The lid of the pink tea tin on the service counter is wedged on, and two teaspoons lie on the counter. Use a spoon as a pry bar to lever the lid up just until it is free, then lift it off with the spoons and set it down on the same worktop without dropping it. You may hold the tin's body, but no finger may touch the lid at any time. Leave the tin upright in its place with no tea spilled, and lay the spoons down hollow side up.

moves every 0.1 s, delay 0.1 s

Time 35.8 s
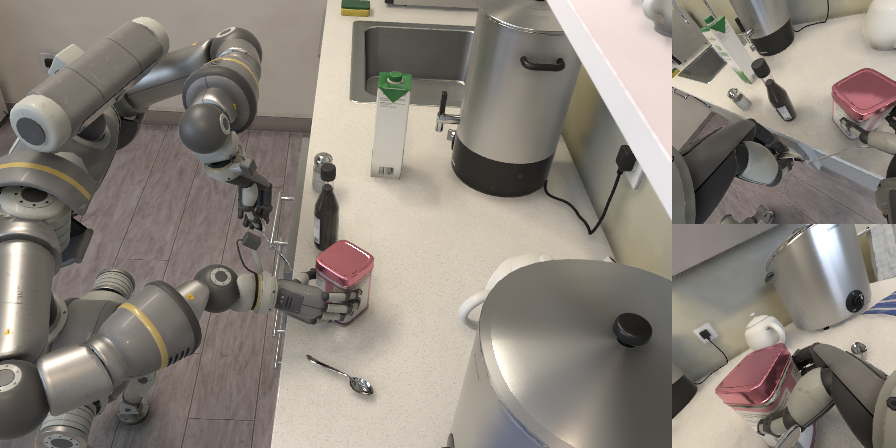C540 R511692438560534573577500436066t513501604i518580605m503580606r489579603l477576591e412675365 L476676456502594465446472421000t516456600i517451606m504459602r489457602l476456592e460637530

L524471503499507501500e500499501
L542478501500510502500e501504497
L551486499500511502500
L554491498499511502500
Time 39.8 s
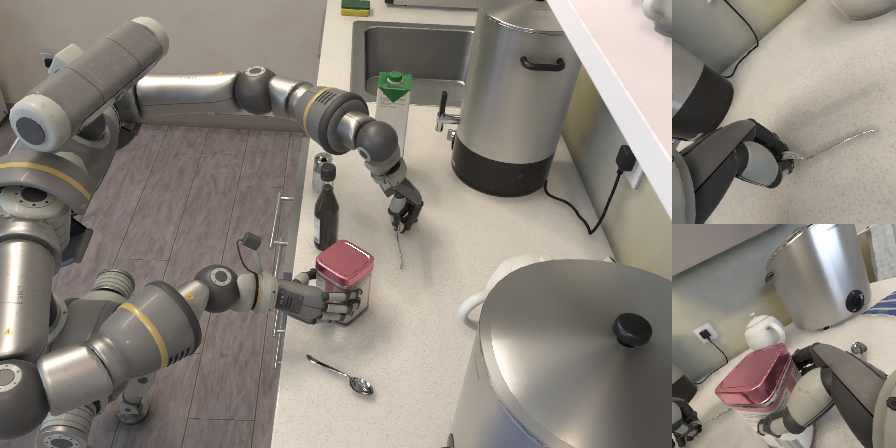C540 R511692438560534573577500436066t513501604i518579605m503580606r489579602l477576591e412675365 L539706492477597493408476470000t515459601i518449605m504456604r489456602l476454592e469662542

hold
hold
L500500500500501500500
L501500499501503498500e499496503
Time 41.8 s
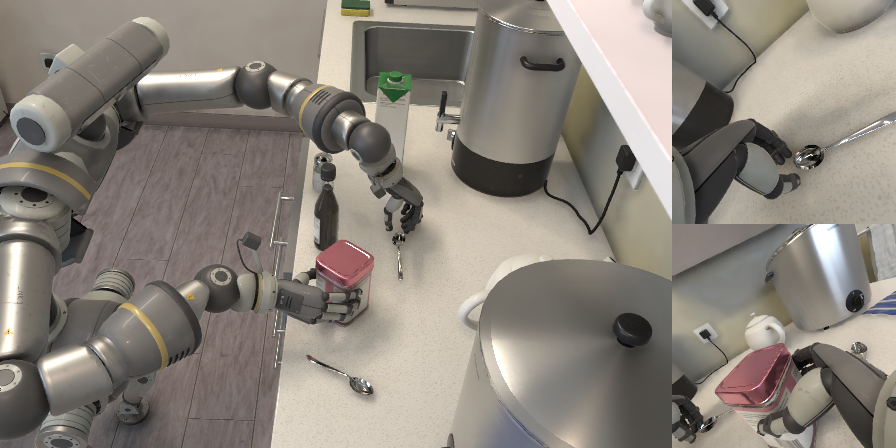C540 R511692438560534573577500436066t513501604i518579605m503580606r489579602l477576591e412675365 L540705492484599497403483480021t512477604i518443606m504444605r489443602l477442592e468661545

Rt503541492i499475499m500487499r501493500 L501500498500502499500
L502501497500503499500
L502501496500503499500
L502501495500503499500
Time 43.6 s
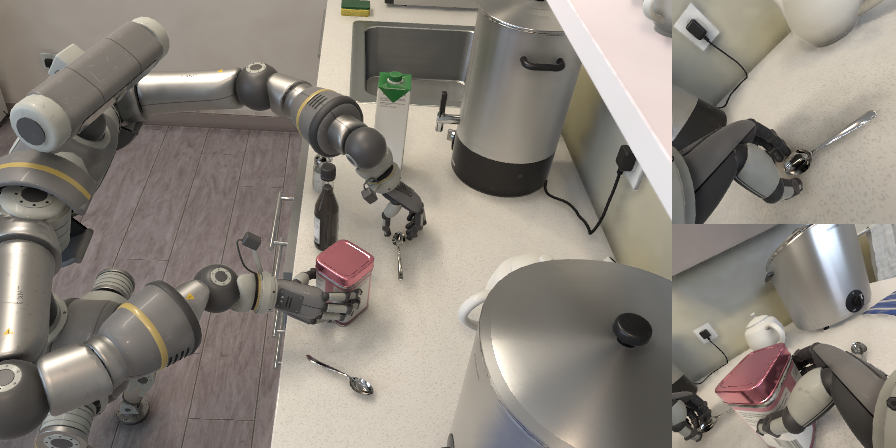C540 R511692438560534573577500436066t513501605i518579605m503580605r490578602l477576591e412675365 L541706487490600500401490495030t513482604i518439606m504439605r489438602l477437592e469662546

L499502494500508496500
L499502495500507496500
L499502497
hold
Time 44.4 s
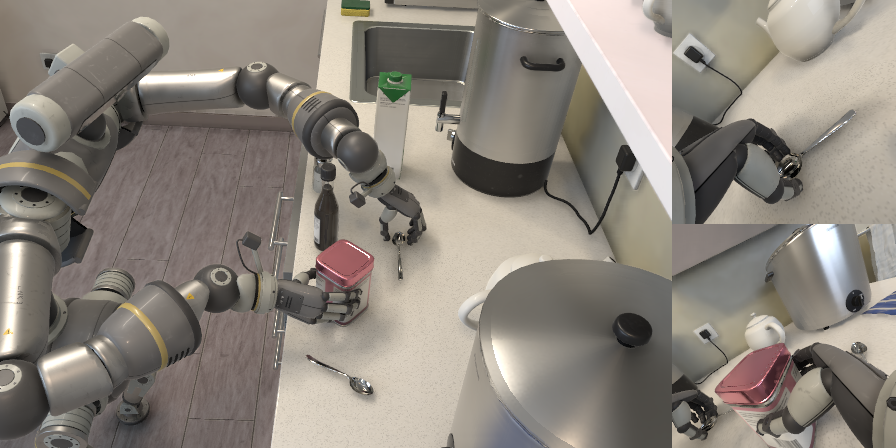C540 R511692438560534573577500436066t514501605i518579605m503580605r490578602l477576591e412675365 L540706485496600501400496506031t513482604i517439605m504439605r489439602l477437592e468663548

Lt500496500i500506500m500505500r500505500l500505500
Lt500497500i500505500m500505500r500505500l500505500
Lt500497500i500505500m500505500r500505500l500505500
Rt501541492 Lt500496500i500506500m500505500r500505500l500505500
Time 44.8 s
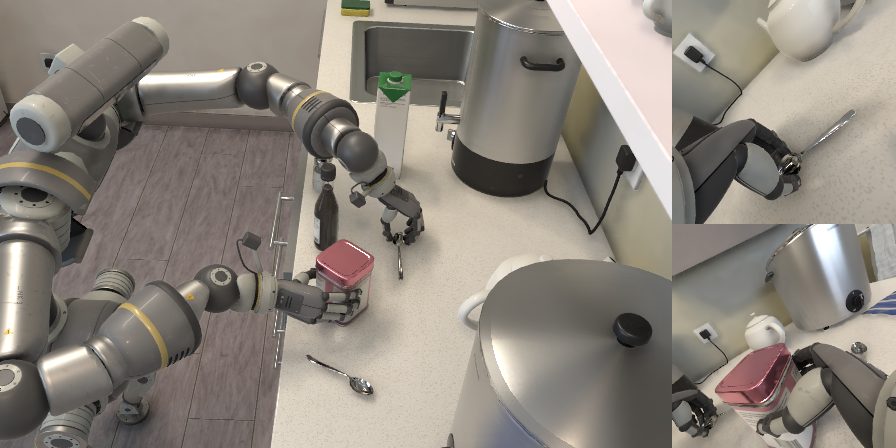C540 R511692438560534573577500436066t514501605i518579605m503580605r490578602l477576591e412675365 L540706485496600500400496505020t513478604i517444606m504445605r489445602l477443592e468663548

Lt500496500i500506500m500505500r500505500l500505500
Lt500496500i500506500m500505500r500505500l500505500
Lt500496500i500507500m500506500r500506500l500506500
Lt500496500i500507499m500506499r500506500l500506500
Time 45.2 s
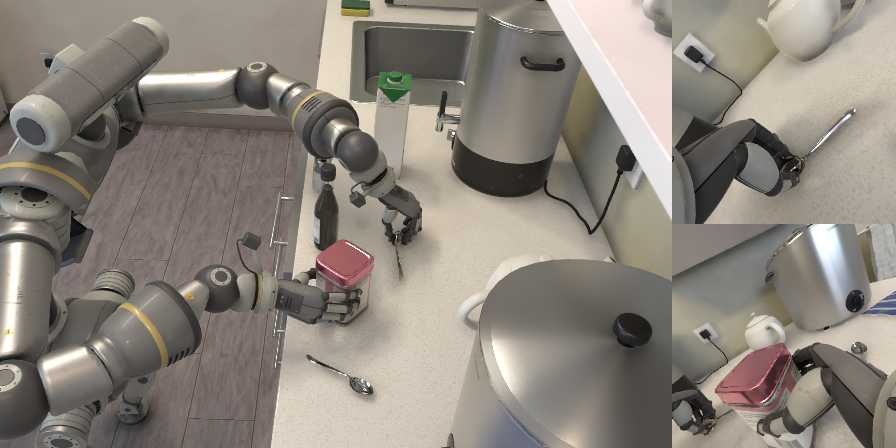C540 R511692438560534573577500436066t513501604i518579605m503580605r490578602l477576591e412675365 L540706485496600500400496505008t513473604i517451606m504452606r489452602l476450592e468663548

Lt500495500i500507499m500505499
Lt501489496i500507497m500502498r500505500l501505500
Lt501486494i499507496m500502498
Li499507496
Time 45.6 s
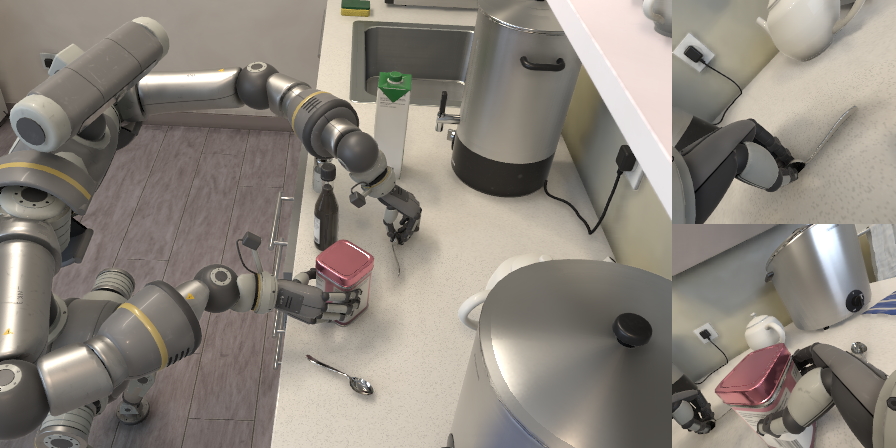C540 R511692438560534573577500436066t513501604i518579605m503580605r490578602l477576591e412675365 L540706485496600501400496505000t513469604i518456606m504457605r489458603l476456592e469663548

Lt501486495i499510497m500506498r500503499l500503500
Lt502486495i499511496m500507497
Lt502485494i499512495
Lt503483493m501507497
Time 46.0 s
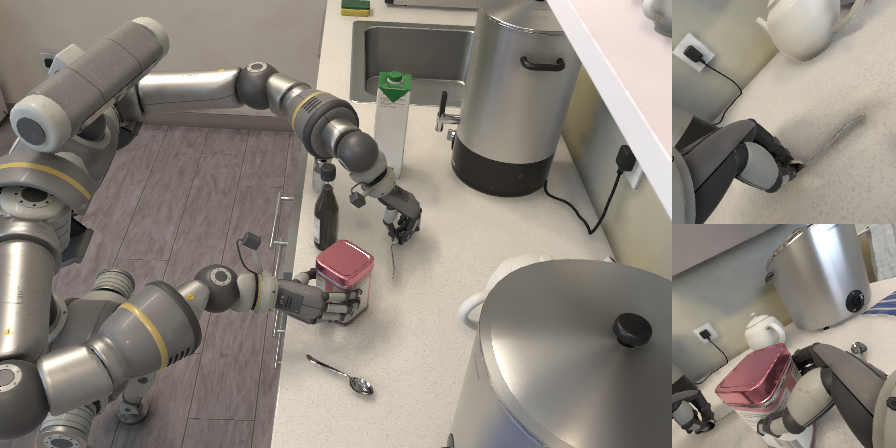C540 R511692438560534573577500436066t513501604i518579605m503580605r490578602l477576591e412675365 L540706485496600501400496505000t512467603i516457605m503457605r489462602l477460592e469663548

hold
Lt503481492i501513495
Lt503480491i501514494m501507496
Lt503479491m501508496
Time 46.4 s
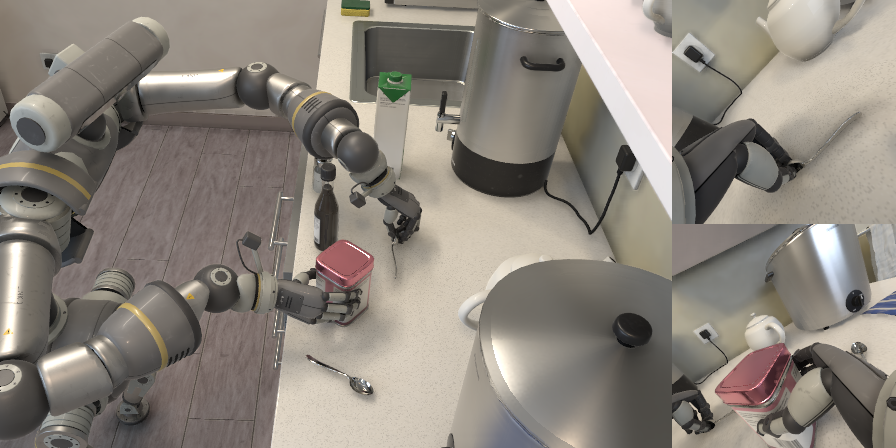C540 R511692438560534573577500436066t513501604i518579605m503580605r490578602l477576591e412675365 L540706485496600501400496505000t512467603i515456605m503457605r489462602l477461592e468663548

Lt503478490i500515493
Lt503477489m500509495
Lt503477488m500510494
Lt504476488i497516492
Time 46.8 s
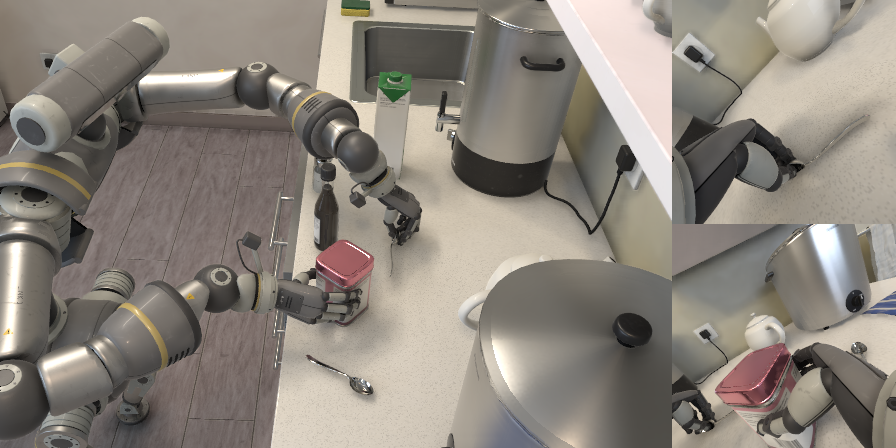C540 R511692438560534573577500436066t513501604i518579605m503580605r490578602l477576591e412675365 L540706485496600501400496505000t512466603i519457605m503456605r489462602l477461592e468663548

Lt504475487m501510494r501501500
Lt504474487i498517491m501511494
Lt505473486i498518491
Lt505473485i499519490m503511494
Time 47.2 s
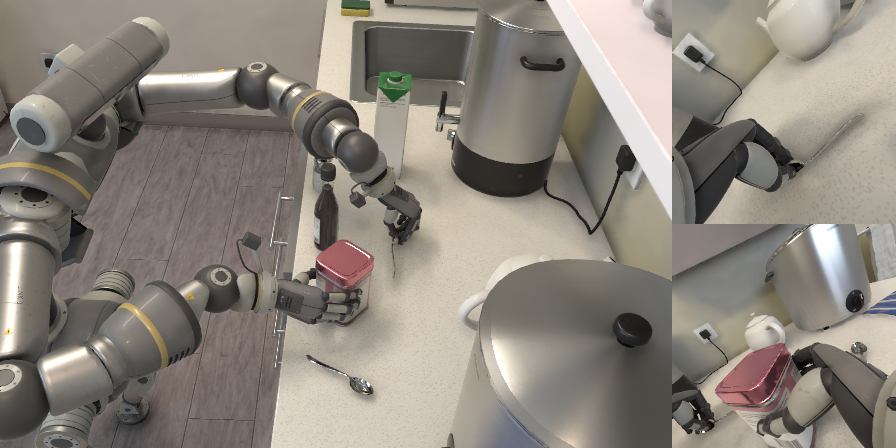C540 R511692438560534573577500436066t513501604i518579605m503580605r490578602l477576591e412675365 L540706485496600501400496505000t512466603i517457605m501457605r490461603l477461592e468663548

L500499500t505472485
L500491500m502512493
L501482500e498488498
L500471498
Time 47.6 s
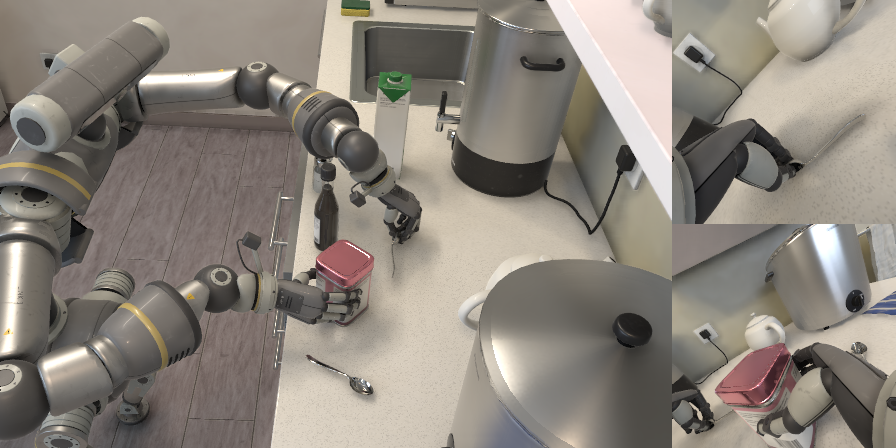C540 R511692438560534573577500436066t513501604i518579605m503580605r490578602l477576591e412675365 L540705485496600501400496505000t512466603i517457605m505456606r490461603l477461592e468662548

L498463494500499500500
L493460486499497500500
L489458477498496500500
L486460471498495501500
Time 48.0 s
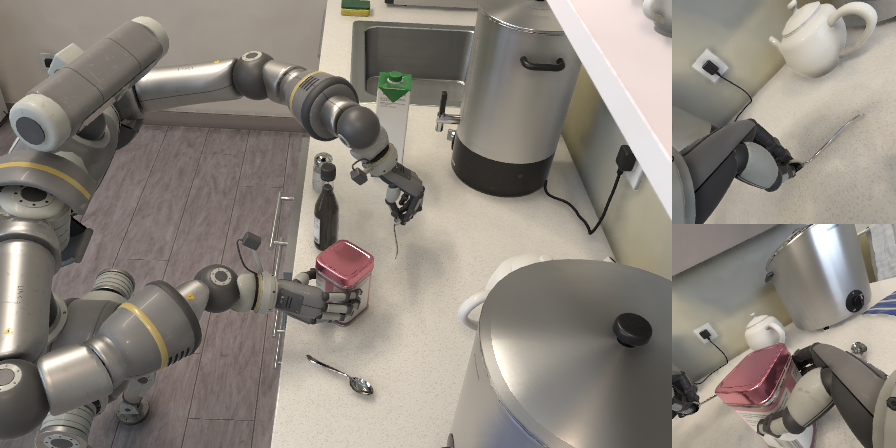C540 R511692438560534573577500436066t513501604i518579605m503580605r490578602l477576591e412675365 L539691482496600500400496503000t512466603i517456606m504456606r490461603l477461592e467654545

L485463468498494501500e492477469
L482467467497492500500t506473485r500502499
L477469468497490500500
L468476471496488501500
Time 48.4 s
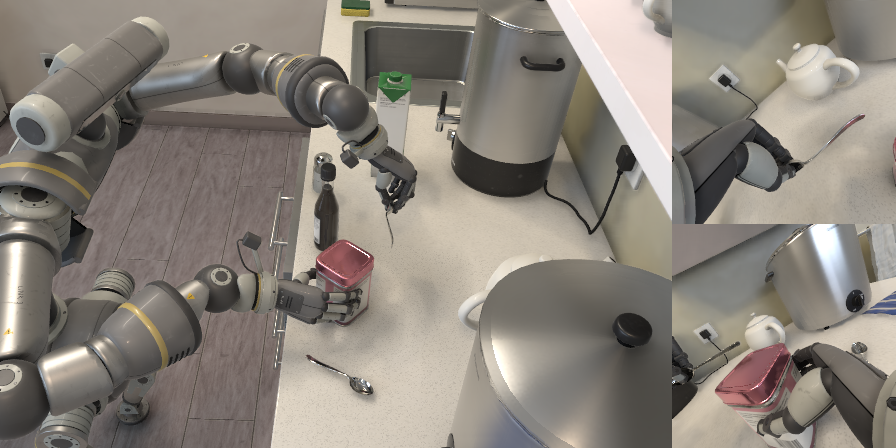C540 R511692438560534573577500436066t513501604i518579605m503580605r490578602l477576591e412675365 L533674469496600496400495494000t512466603i517456606m504456606r489461603l477461592e464645533

L462484474495486501500
L459492480494485501500e495489498
L460497485494484501500e496490500
L463499490494484501500e497492501
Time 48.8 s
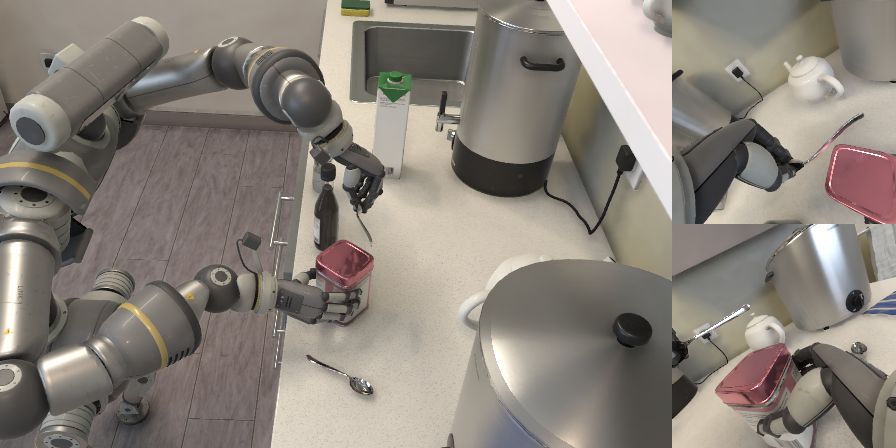C540 R511692438560534573577500436066t513501604i518579605m503580605r490578602l477576591e412675365 L515667457496599487404493473000t512466603i517456606m504456606r489462602l477461592e461639527

L467501492494484501500
L470502494494483501500t506474486m501513492
L472502495494483502500
L473503495494484502500
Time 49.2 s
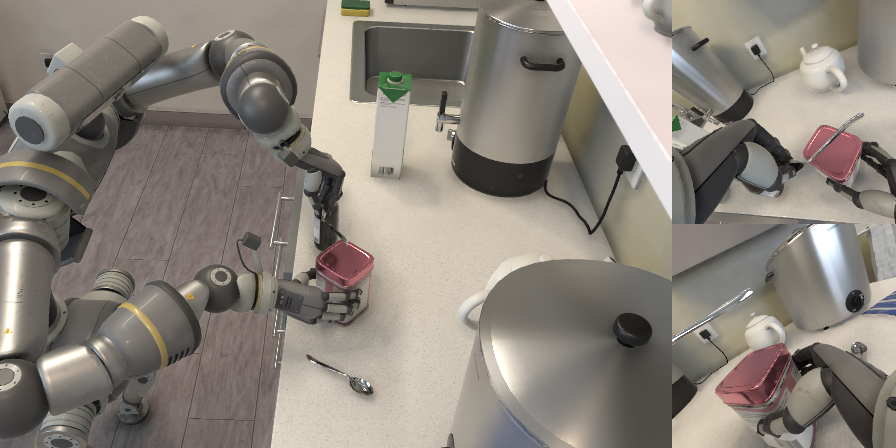C540 R511692438560534573577500436066t513501604i518579605m503580605r490578602l477576591e412675365 L503667454499598478412489453000t512466603i517456606m503456605r489462602l477461592e460637527

L474504496494484502500
L475508497495483502500
L476511497496484503500
L480516496498487504500e500504494
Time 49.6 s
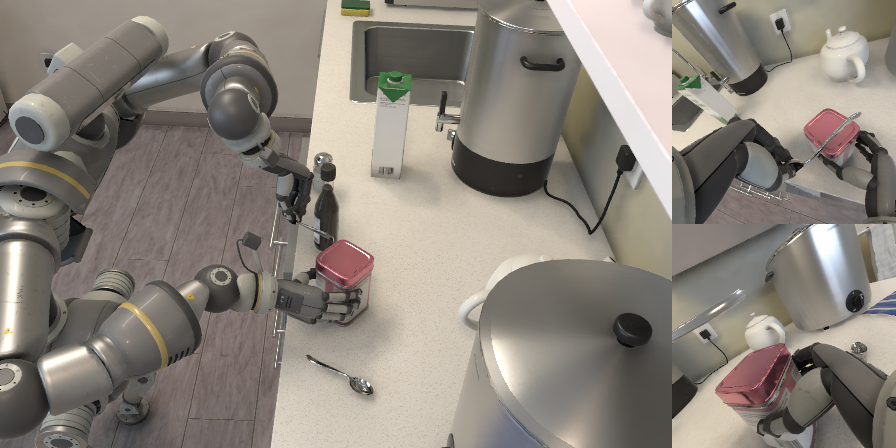C540 R511692438560534573577500436066t513501604i518579605m503580605r490578602l477576591e412675365 L490670452504595470428481433000t512466603i517456606m501457605r489462602l477461592e460639526

L485519497499489505500e500503493
L491519498500492504500e500502495
L495517499501495504500e500502495
L496515500502497504500e500502496
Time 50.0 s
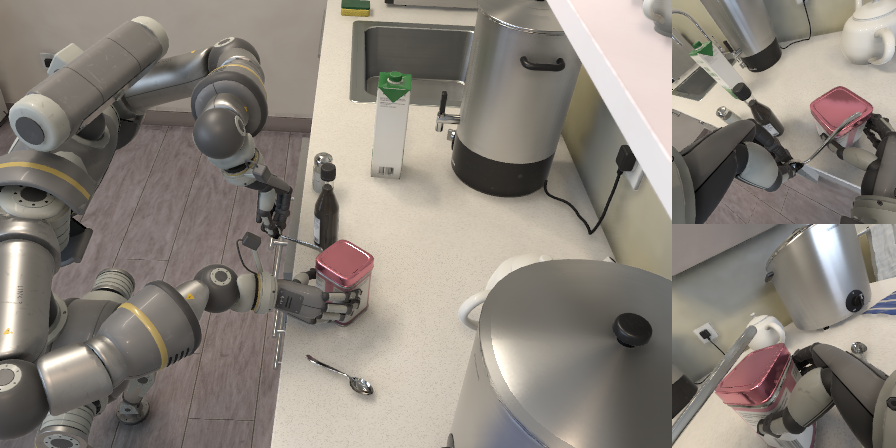C540 R511692438560534573577500436066t513501604i518579605m503580605r490578602l477576591e412675365 L484677451502595469440477423000t512466603i517456606m501457605r489462602l477461592e460640523

L497513500501497503500e500502497
L498508500e500500498
hold
L500500500
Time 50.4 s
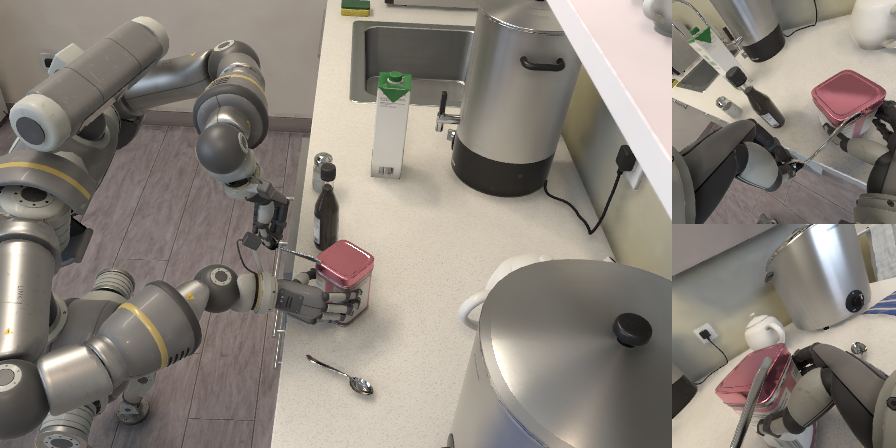C540 R511692438560534573577500436066t513501604i518579605m503580605r490578602l477576591e412675365 L483682451500595470444476421000t512466603i517456606m501457605r489462602l477461592e460640523

Li499520489m503513491r501502499
hold
hold
hold
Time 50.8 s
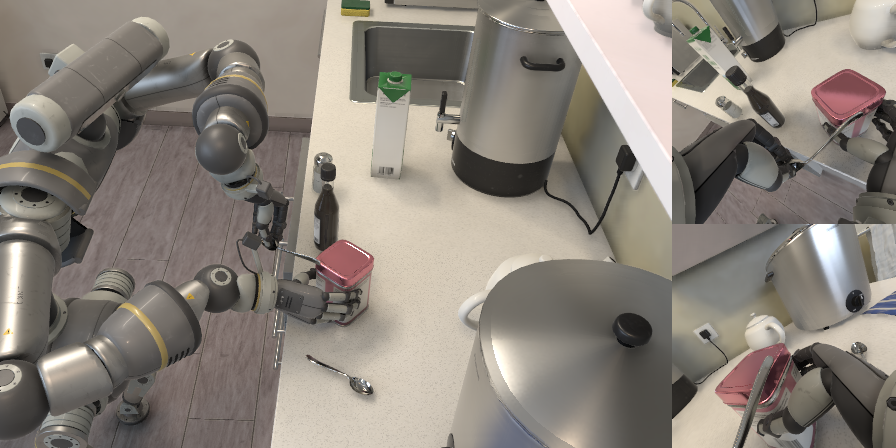C540 R511692438560534573577500436066t513501604i518579605m503580605r490578602l477576591e412675365 L483682451500595470443475421000t513466603i518456605m504457605r490462602l477461592e460640523

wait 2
L501503500502500502500
L501507501503500504500t505475487i498520490m501513492e498499497
L501510501503500504500
L501509502503500504500
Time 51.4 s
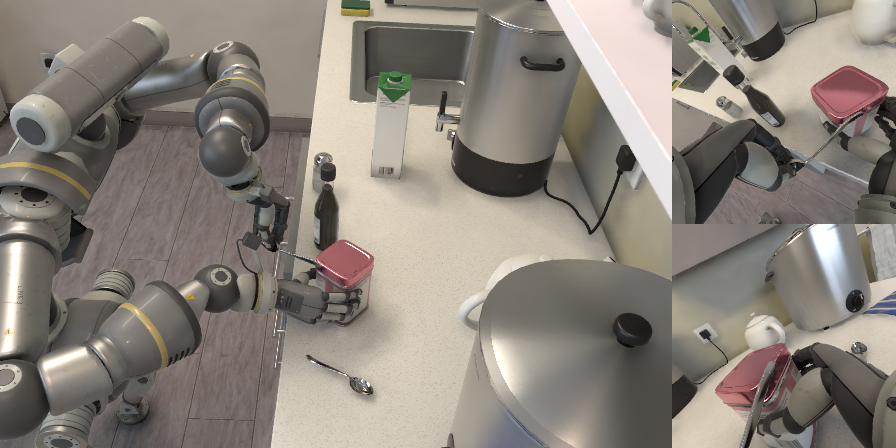C540 R511692438560534573577500436066t513501604i518579605m503580605r490578602l477576591e412675365 L483684451497596473444476421000t513466603i518456606m503457605r490462602l477461592e460640522

L501509502503500505500
L501507501503500505500
L502504501502500503500
L503502503
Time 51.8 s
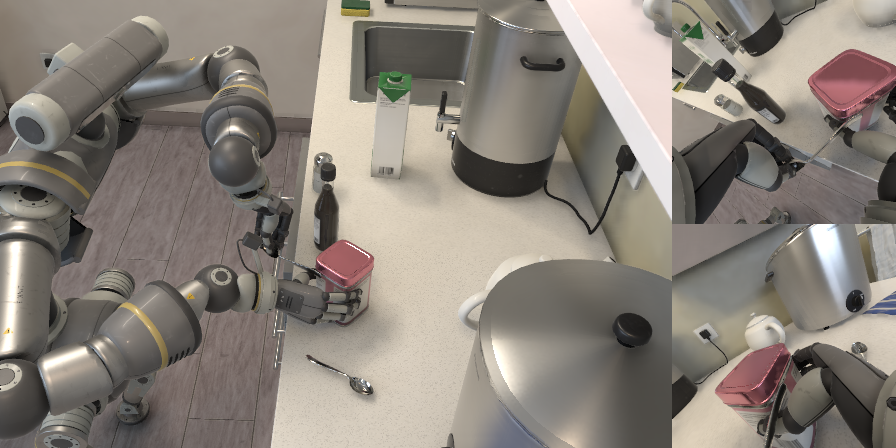C540 R511692438560534573577500436066t513501604i518579605m503580605r490579602l477576591e412675365 L484687452490597477446475419000t513466603i518456606m502457605r490462602l477461592e460642520

L504501505501500500500i498520489m503514491
L503501505
L502503502498500498500
L501505501496500495500
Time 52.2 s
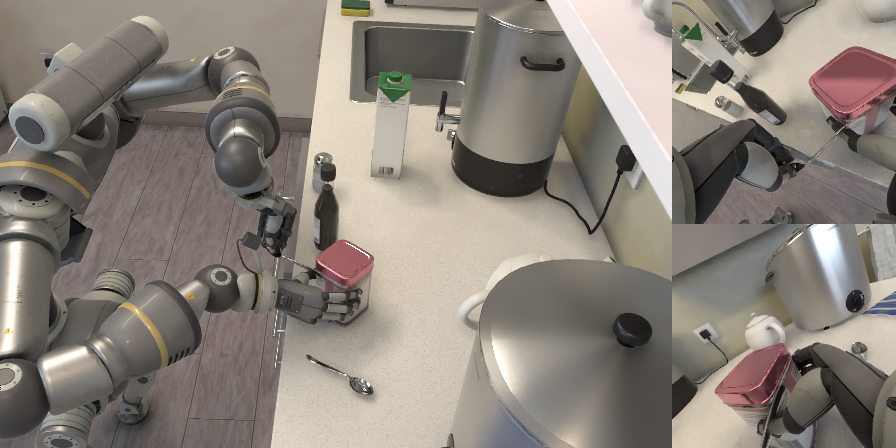C540 R511692438560534573577500436066t513501604i518579605m503580605r490579602l477576591e412675365 L485687453490597478446476419000t513466603i518457605m502457605r490462602l477461592e461643522

L500506501496500494500
L500506500496500493500
L500506499495500493500
L500506500495500494500
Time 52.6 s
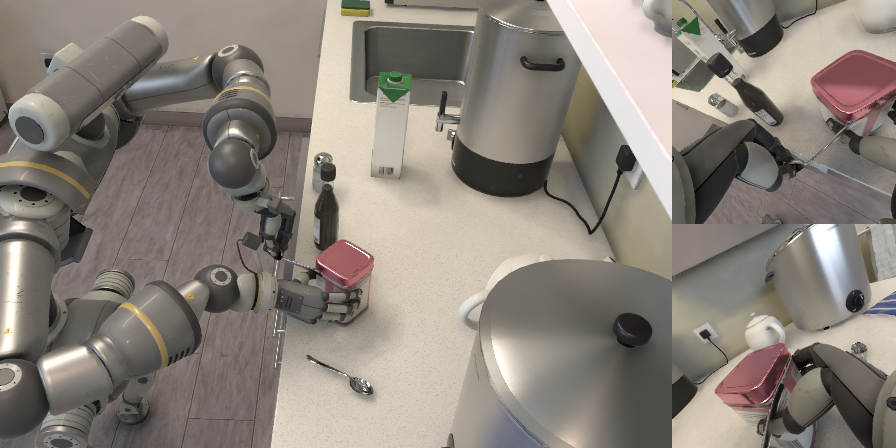C540 R511692438560534573577500436066t513501604i518579605m503580605r490579602l477576591e412675365 L485690453499596471443476421000t513466603i518457605m502457605r490462602l477461592e462643526

L500506500495500494500
Ri499474499m501487499r499493501 L500506499495500494500e501498507
L501505500495499494500
Rt503544490m500486498r500495500l500498500 L501505500495499494500
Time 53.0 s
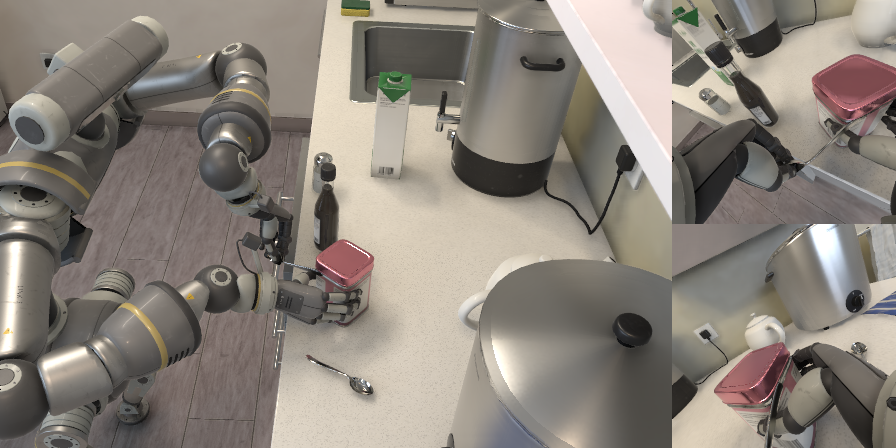C540 R511692438560534573577500436066t513501604i518579605m504580605r489579602l477576591e412675365 L486692453508593464441475423000t513466603i518457605m502457605r490462602l477461592e463643529

L501505499496500493500t505475488i498519490r501503498
L501506499496500493500e504509506
L501506500495500494500e505513507
Rt503545490i500473498m500485499r500494500l500499500 L501505500495500495500e505513507
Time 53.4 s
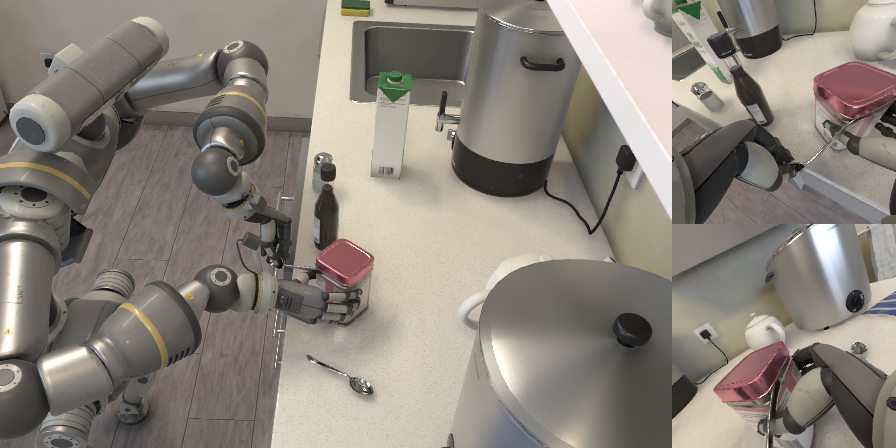C540 R511692438560534573577500436066t513501604i517580605m503580605r489579602l477574591e412675365 L486695452517589458439476425000t513466604i518457605m502457605r490462602l477461592e464646532

L500503499
hold
L501500500500500499500
hold
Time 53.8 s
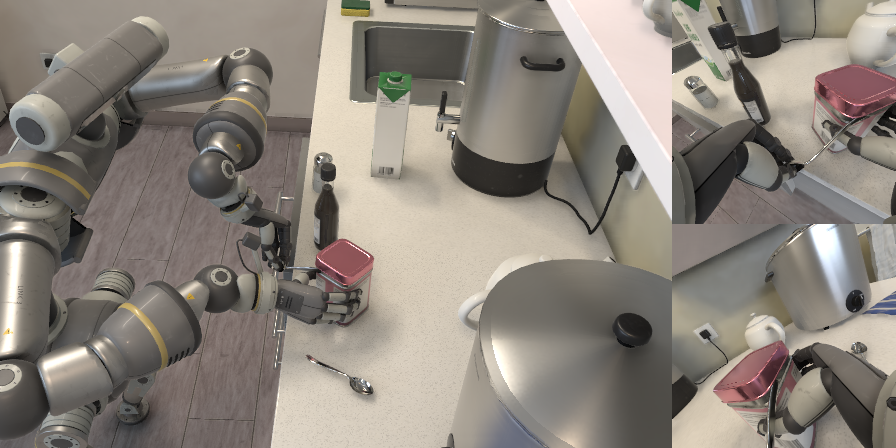C540 R511692438560534573577500436066t513501604i518579605m503580605r489579602l477574591e412675365 L487696452520587455438476426000t513466604i518457605m502457605r490462602l477461592e465648532

hold
L499496500504500506500
L498491500508500511500
L498489499509500512500
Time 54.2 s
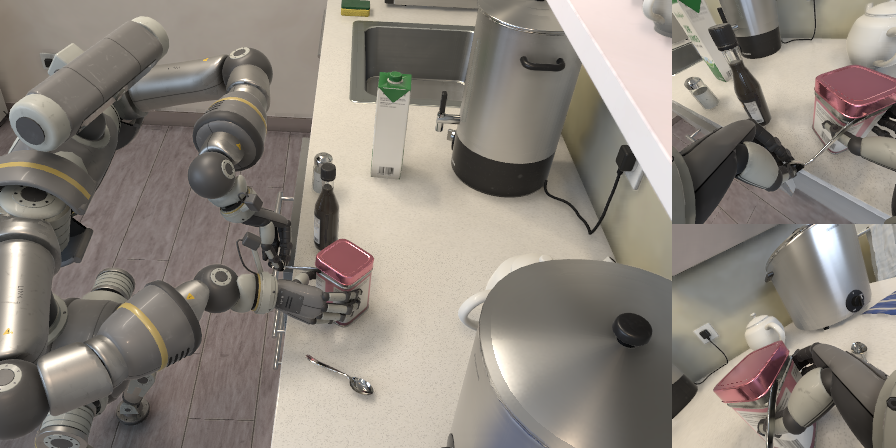C540 R511692438560534573577500436066t513501604i518579605m503580605r489579602l477574591e412675365 L486694452516589458439476425000t513466604i518457605m502457605r490462602l477461592e464647530

Rt502535495i499480499m500489499r500495500 L498489499509500512500
Rt500512500i500493500m500496500r500498500 L498490500509500513500
Rt500499500i500501500m500501500r500501500 L498490499508500511500e493489485
Rl500501500 L497493497505500507500e492486488
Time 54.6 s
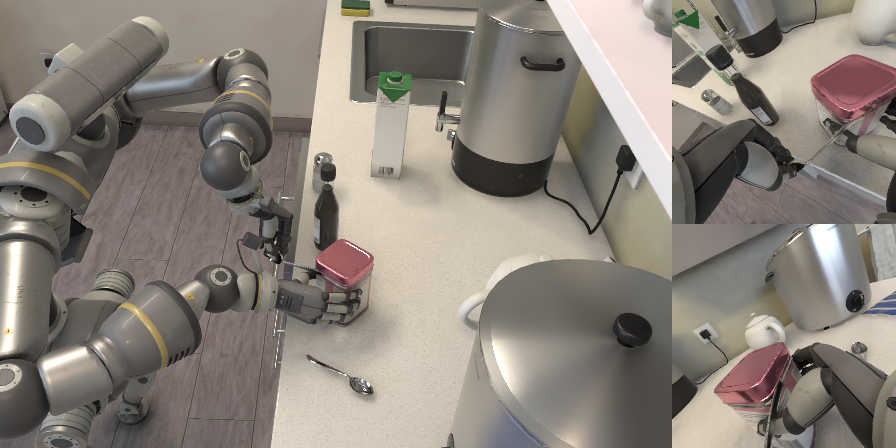C540 R511692438560534573577500436068t513500604i518580605m503581605r489579602l477574591e412675365 L485690453499595470443475422000t513466604i518457605m502457605r490462602l477461592e462644524

Rm500501500r500501500 L495493495501500502500e494488493
Rt500501500i500501500m500501500r500501500l500501500 L493490497498500497500e496489501
Rt500498500i500503500m500503500r500503500l500503500 L494483500496500494500e497488507
Rt500493500i500506500m500506500r500506500l500507498 L502472501496504493500m502514490e499493509
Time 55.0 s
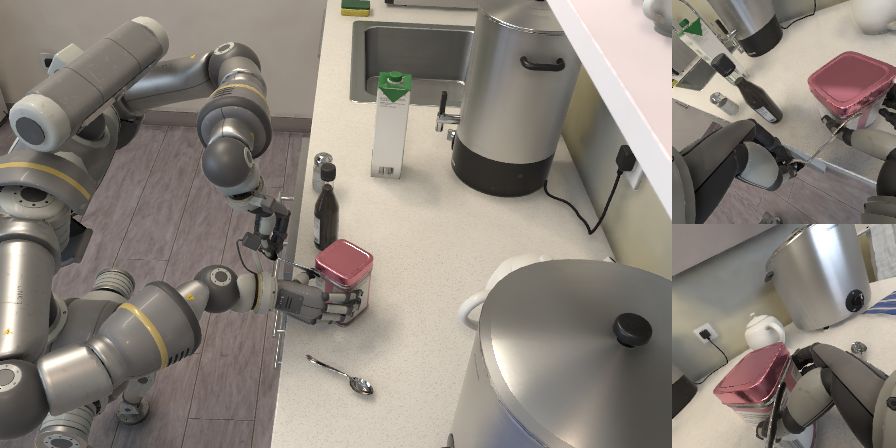C540 R511692438560534573577501436071t513498604i518582605m503582605r489581602l477575591e412675365 L483686451499596471443476421000t513466604i518457605m503457605r490463602l477461592e460639524

Rt500490499m500507500r500506500l500510496 L512466500497508494500e500496508
Ri500504499r500505500l500509496 L522467500499512495500e501499506
R500501499t500497499r500504500l500506497 L528472501501516496500
R494498493 L529481502502517497500
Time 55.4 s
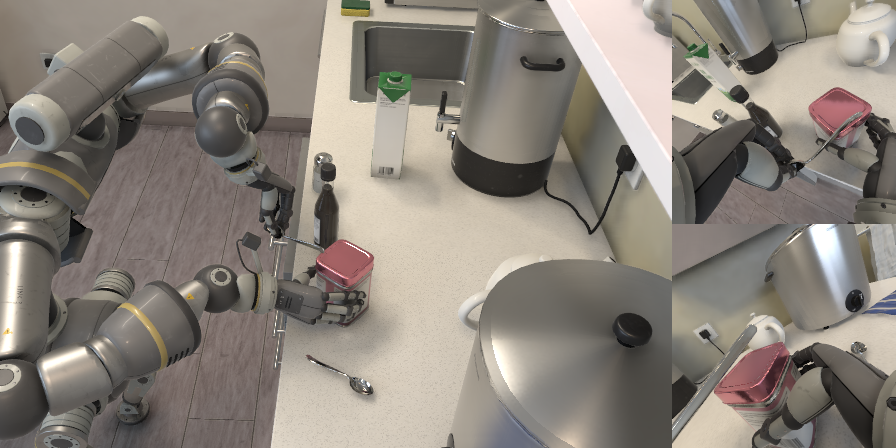C540 R511692438560534573577501436081t512489603i518588605m503589605r489588602l477585587e412675365 L489673451502595468431478431000t514467604i518457605m503457605r490463602l477461592e460638527

R487496486 L528488503503517498500
R482496478498499500500t500501500 L528494504504518498500
R482496473495497500500 L529498505504518499500
R489496476492493499500 L530499506504518499500
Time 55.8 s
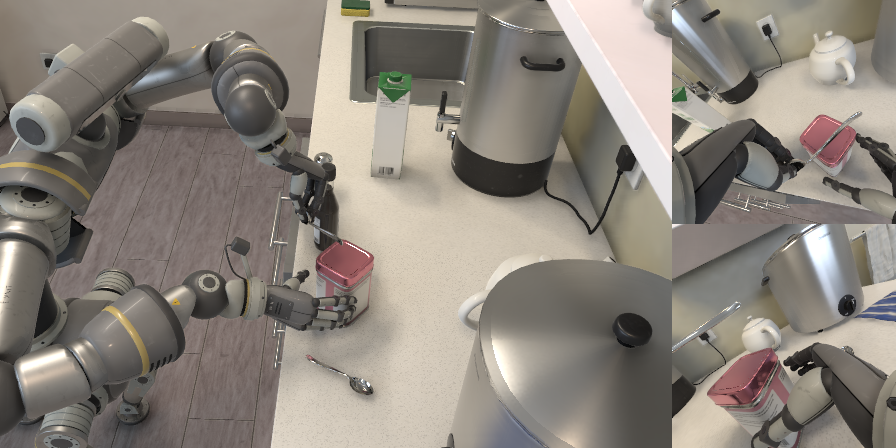C540 R506691432559535572577500437081t512489603i518587605m503590605r489590602l477587586e404673363 L499668452498596472417483448000t514467604i518457605m503457605r490463602l477461592e461638528

R498497482489489499500t500507501i500499500m500498500r500497500l500499501 L530500506504518499500
R505499486488487499500t500510501i500495500m500494500r500494500l500496502 L532502507504518499500e502504501
R507498489488486498500t500512501i500493500m500491500r500491500l500494503 L533502508504517499500
R507498490487487498500t500511500i500493499m500490500r500490500l500493503 L533502509504517499500
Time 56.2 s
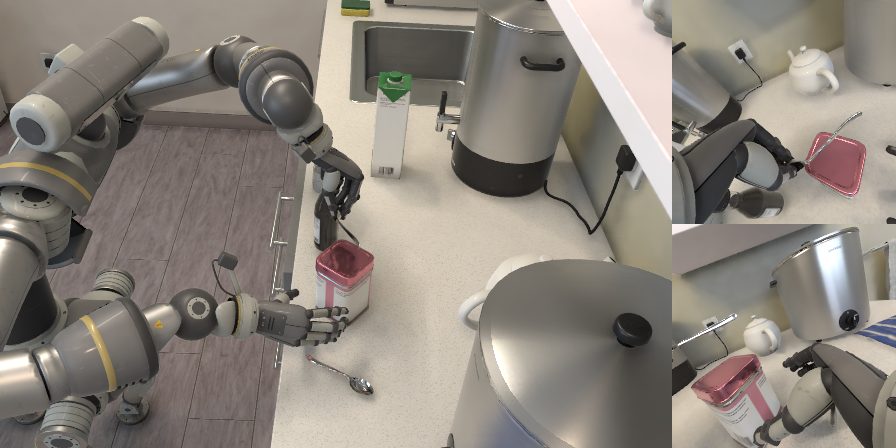C540 R505690423548546575587489451073t513498604i518582607m503586605r489585602l477585587e395670362 L514668456492598480405486473000t514467604i518457605m503457605r490463602l477461592e462641529

R507498491487487498500t500511500i500494498m500490500r500490500l500494503 L534506509504517499500
R507500491488487499500t500511500i500494499m500489500r500490500l500494503 L535512512504516499500
R507499491488487499500t500511500i500492500m500489500r500489500l500492502 L534517516504515499500
R507499492487487498500t500505500i500491500m500489500r500489500l500490501 L527522516503511499500
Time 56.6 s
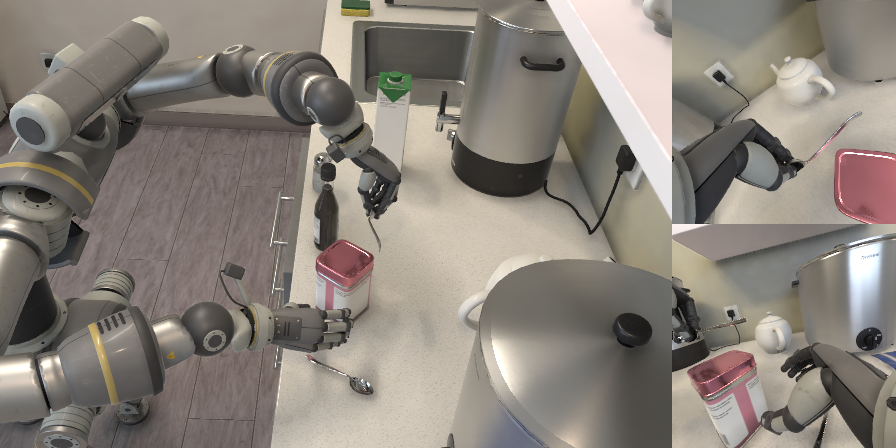C540 R507690419535559573594480471049t513511604i518573605m503572605r489572602l477576591e398670363 L529672461489599488401488496000t514467604i518457605m503457605r490463602l477461592e464647527

R507498493487486498500t500503500i500490500m500493500r500495500l500490500 L518526513501507499500
R506500492487486499500t500502500i500495500m500495500r500495500l500496500 L508524505
R506499493488486499500t500503500i500495500m500496500l500496500 L500518498e503506503
R506499493488486498500t500501500i500499500m500499500l500497500 L495512492501500500500
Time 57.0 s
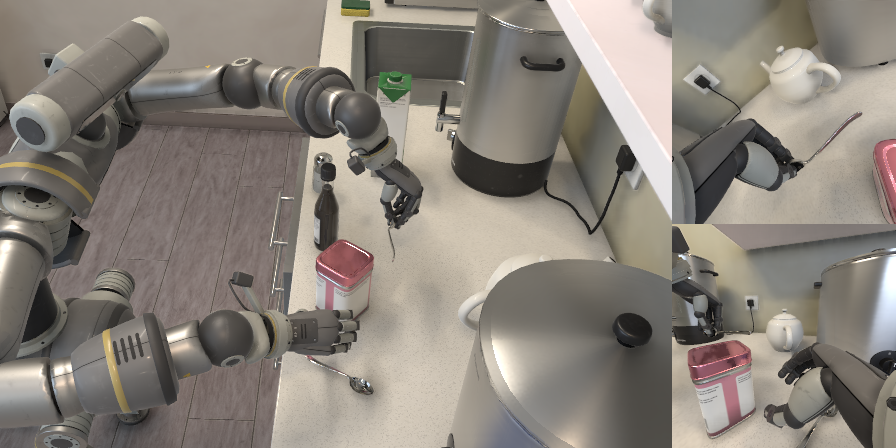C540 R510690415522571566597475494034t513516604i518563605m503563605r489563602l477566592e404672363 L535682465489599491401489505000t514467604i518457605m503457605r490463602l477461592e466652529

R506499492487486498500t501512498i500493499m500497499 L493508491
R507500492487487498500t500501500i500499500m500499500 L496506493500500500500
R507500493488487498500t500505500i500497500m500498500
R506499493488487499500t499496501i500502501m500501501 L500500500
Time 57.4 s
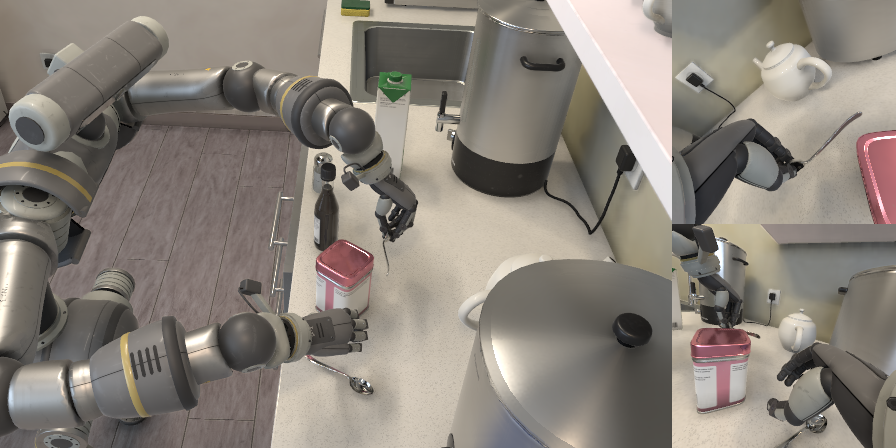C540 R512690412512582556595474519025t513521604i518559605m503560605r489561602l477563592e411673365 L533685462489599492401489505000t514467604i518457605m503457605r490463602l477461592e465653528

R506499493487487499500e520499506
R507500493487487499500i500502500e518496506
R507500492488487498500t500498500e520499507 L500500500
R506501492488487498500e519500507
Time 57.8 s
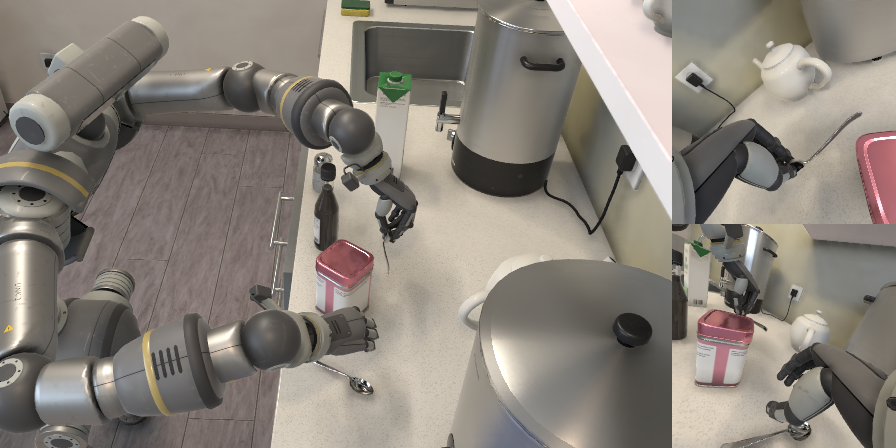C540 R514690409504590543589477539029t512519604i518560606m503561606r489561602l477563592e417673367 L533685462489599492401489505000t514467604i518457605m503457605r490463602l477461592e466653528

R506502493487487499500
R507501494487487499500
R507504494488487499500
R507506493488487498500
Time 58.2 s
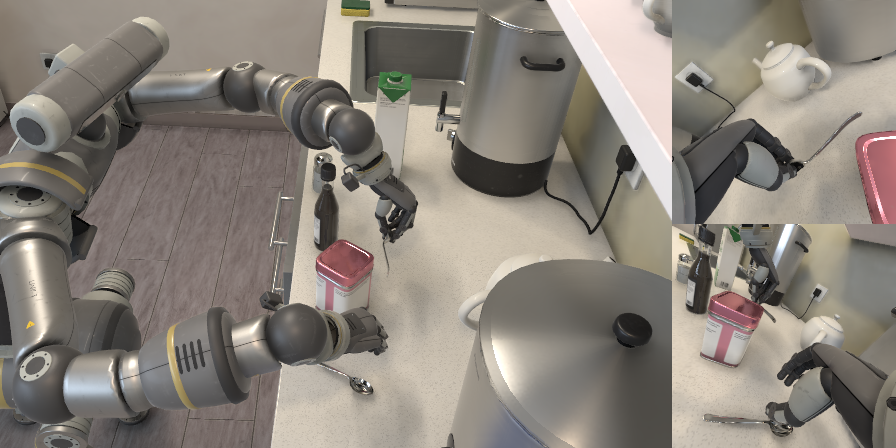C540 R517691405499597524578486561030t512518604i518561605m503561606r489561602l477563592e427673371 L533685462489599492401489505000t514467604i518457605m503457605r490463602l477461592e466653528

R508508493488487498500
R507510495489489499500 Lt503475488i498520489m501514491r500501499
R506511497491491499500
R505509497493493499500
